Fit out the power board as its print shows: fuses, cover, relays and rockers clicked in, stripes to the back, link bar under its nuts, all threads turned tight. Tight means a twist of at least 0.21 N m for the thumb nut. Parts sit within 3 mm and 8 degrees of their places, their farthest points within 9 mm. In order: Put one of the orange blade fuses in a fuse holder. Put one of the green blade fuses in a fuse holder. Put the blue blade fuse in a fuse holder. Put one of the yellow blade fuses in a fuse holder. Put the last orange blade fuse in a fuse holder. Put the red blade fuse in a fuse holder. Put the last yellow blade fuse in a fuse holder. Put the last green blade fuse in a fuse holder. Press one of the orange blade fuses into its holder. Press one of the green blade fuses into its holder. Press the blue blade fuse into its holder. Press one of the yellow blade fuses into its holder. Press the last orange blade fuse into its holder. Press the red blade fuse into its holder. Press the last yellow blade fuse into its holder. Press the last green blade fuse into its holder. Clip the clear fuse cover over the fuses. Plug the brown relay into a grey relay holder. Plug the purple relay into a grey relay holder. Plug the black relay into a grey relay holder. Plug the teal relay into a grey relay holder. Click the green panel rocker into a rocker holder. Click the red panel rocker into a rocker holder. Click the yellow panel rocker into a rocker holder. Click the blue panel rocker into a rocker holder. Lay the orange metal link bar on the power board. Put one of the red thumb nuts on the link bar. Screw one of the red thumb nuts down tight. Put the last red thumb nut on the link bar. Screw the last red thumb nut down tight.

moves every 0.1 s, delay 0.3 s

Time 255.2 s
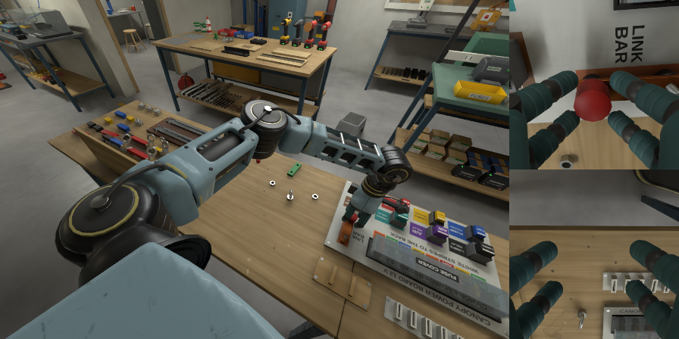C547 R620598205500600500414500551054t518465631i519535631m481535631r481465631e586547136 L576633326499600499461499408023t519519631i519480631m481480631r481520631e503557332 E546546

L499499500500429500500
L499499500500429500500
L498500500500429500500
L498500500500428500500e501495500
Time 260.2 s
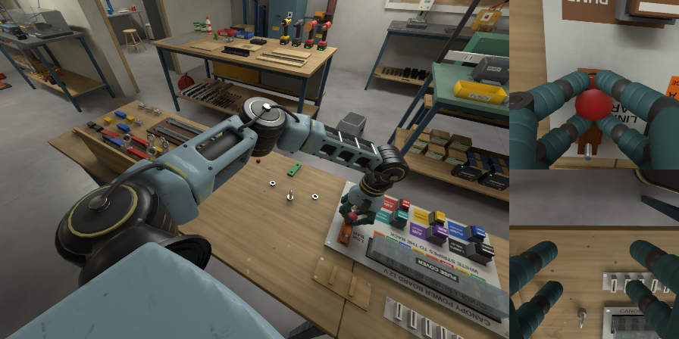C547 R620598205500600500414500551054t518465631i519535631m481535631r481465631e587547136 L576633326500600498584499446003t519508631i519489631m481491630r481509630e502557332 E546546

L499500500500572499500t499497499i500505498m500503499r500497499
L499500500500571500500t500498499i500503499m500502500r500498499
L499499500500571500500
L499499500500571500500
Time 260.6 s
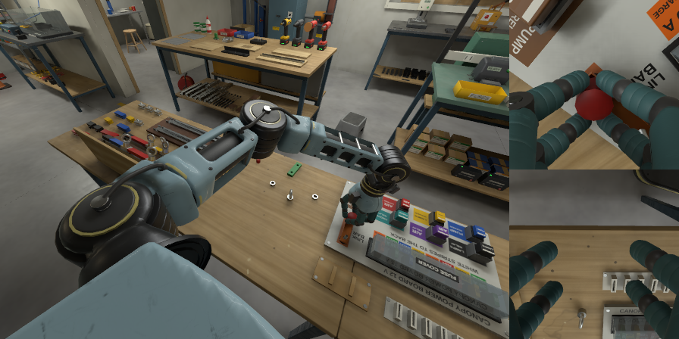C547 R620598205500600500414500551054t518465631i519535631m481535631r481465631e587547136 L576633326499600499511499401004t519509631i519489631m481491630r481510631e503557332 E546546

L499500500500571499500r500499500
L499500500500568499500i500502499m500500499
L498499500500554500500t499499500r500499500
L498499500500536500500m500499500r500499500
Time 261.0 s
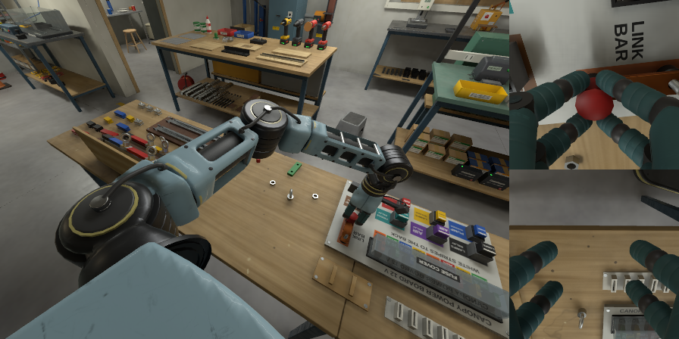C547 R620598205500600500414500551054t518465631i519535631m481535631r481465631e587547136 L576632326498600500423499437004t519509631i519489631m481491630r481510630e503558332 E546546

L498500500500519500500
hold
hold
L499499500i500501500r500501500
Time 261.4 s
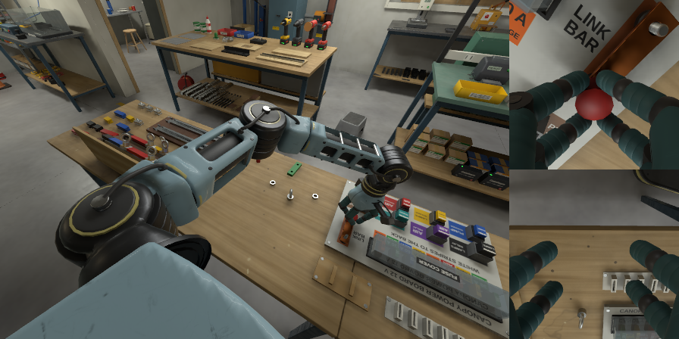C547 R620598205500600500414500551054t518465631i519535631m481535631r481465631e586547136 L576632326499600501400499490004t519509631i519489631m481491630r481510631e502558332 E546546

hold
hold
L499500500500497500500t499502500i500499500m500498501r500502501e503497498
L499500500500491500500t499506500i500495500m500494501r500506501
L498499500500473500500t499509500i500493500m500491501r500508501
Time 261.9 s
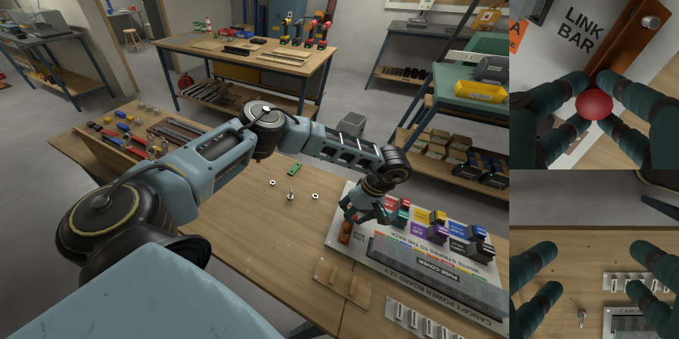C547 R620598205500600500414500551054t518465631i519535631m481535631r481465631e586547136 L576632326499600501400499497004t519509631i519488631m481490630r481510631e502558332 E546546

L498499500500455500500t500508500m500491500r500508500
L498499500500440500500t500506500i500496500m500495500r500504500
L499499500500433500500t500502500
L499499500500430500500
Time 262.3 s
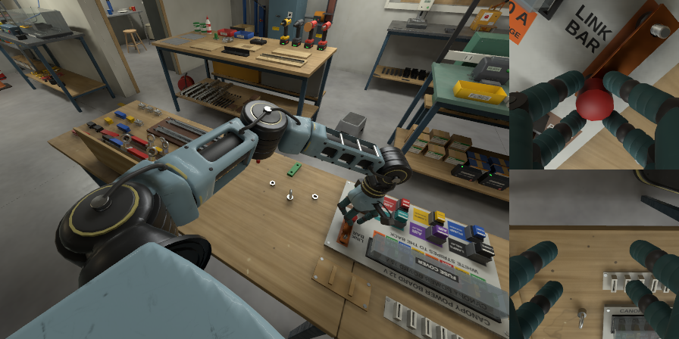C547 R620598205500600500414500551054t518465631i519535631m481535631r481465631e586547137 L576633327499600501403499477016t518516631i519484631m481484631r481516631e503558332 E546546

L499499500500429500500
L498499500500429500500
L498499500500429500500e501496500
L498499500500429500500
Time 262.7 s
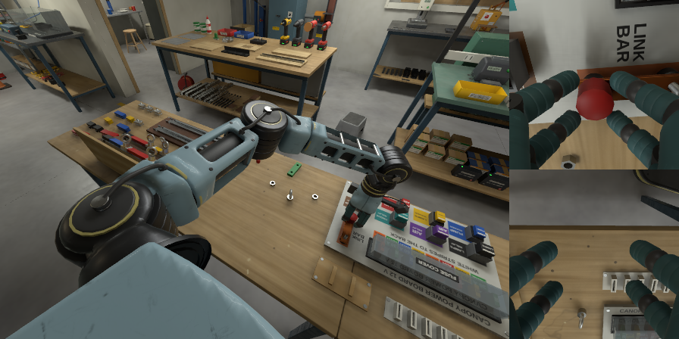C547 R620598205500600500414500551054t518465631i519535631m481535631r481465631e586547136 L576633326498600499451499413022t518519631i519481631m481481631r481519631e503558332 E546546

L498499500500429500500
L498499500500428500500
L498499500500428500500
L499499500500429500500
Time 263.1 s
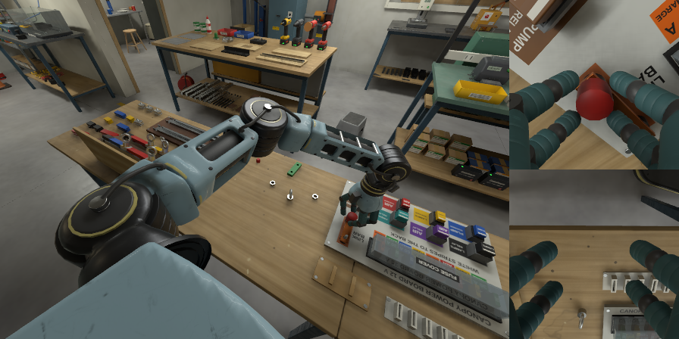C547 R620598205500600500414500551054t518465631i519535631m481535631r481465631e586547136 L576633326500600498546499411022t518519631i519481631m481481631r481519631e502556332 E546546

L499499500500429500500
L499499500500429500500
L498499500499429500500e502495500
L498499499499429500500
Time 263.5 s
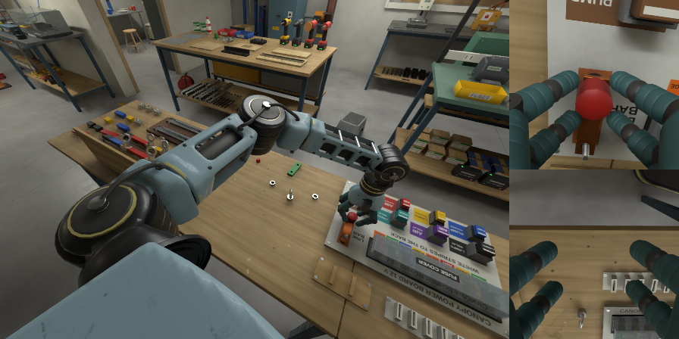C547 R620598205500600500414500551054t518465631i519535631m481535631r481465631e586547136 L576632326501600498595499469022t518519631i519481631m481481631r481519631e502556332 E546546

L498499499500429500500
L498500499500428501500
L499499500500428501500
L499499501500428500500
